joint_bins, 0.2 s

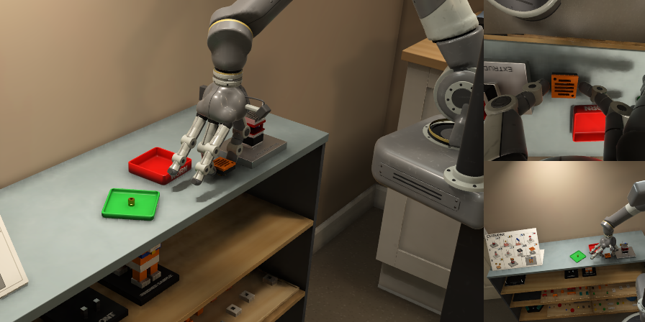R joints -22 25 27 114 -27 50 -58, 401 349 33, -1 3 -100, -20 98 3, 48, tips 0 -37 176, 30 122 159, 0 35 178, -30 123 158. Torso joints 663. Camera -645 1317 757, 64 -63 -45, -68 -73 6

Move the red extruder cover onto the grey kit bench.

133 118 132 126 131 142 117 83 128 127 128 128 129 127 128 128 128 128 128 128 128
